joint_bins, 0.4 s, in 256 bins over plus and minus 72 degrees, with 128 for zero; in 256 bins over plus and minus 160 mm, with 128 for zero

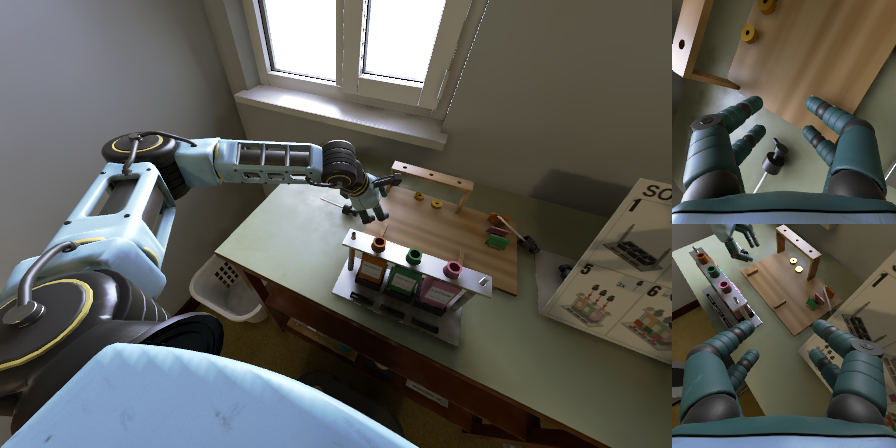R joints 7 52 37 125 -78 99 -111, 398 -304 252, 46 62 -64, 80 -59 0, 60, tips 19 -38 131, 19 38 131, -19 38 131, -19 -38 131. L joints 85 52 -93 112 -117 55 -91, 550 121 74, 51 -29 -81, -83 -42 -37, 43, tips 19 30 131, 19 -30 131, -19 -29 131, -19 30 131. Torso joints 573. Base. Camera 122 33 508, 57 28 -77, 44 -90 0

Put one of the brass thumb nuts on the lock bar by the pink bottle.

128 128 128 128 128 128 128 136 128 128 128 128 128 128 128 128 128 128 128 128 93 113 149 103 78 86 181 99 128 128 128 128 128 128 128 128 128 128 128 128 128 128 128 128
